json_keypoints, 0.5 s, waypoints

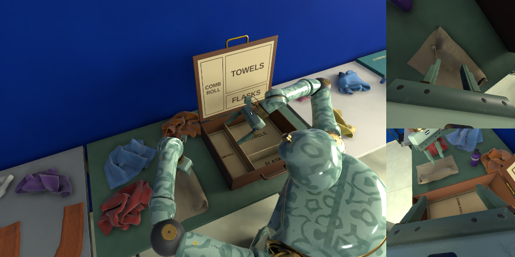R 465 -163 201, 50 59 -64, 76 -65 0, 110. L 587 56 95, -3 -21 -98, -100 3 2, 46. Base. Camera 252 423 924, 39 -53 -75, -84 -55 -5
{"right": {"points": [405.0, -233.7, 277.9, 414.9, -121.5, 201.0, 514.1, -205.3, 201.0]}, "left": {"points": [590.4, 81.3, 212.8, 554.0, 57.1, 96.3, 619.7, 55.2, 94.7]}, "base": [0.0, 0.0, 0.000]}

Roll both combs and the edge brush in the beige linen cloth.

{"right": {"points": [404.9, -233.6, 278.0, 414.8, -121.4, 201.0, 514.0, -205.2, 201.2]}, "left": {"points": [553.6, 58.3, 222.7, 522.8, 49.2, 102.1, 589.6, 65.6, 103.4]}}
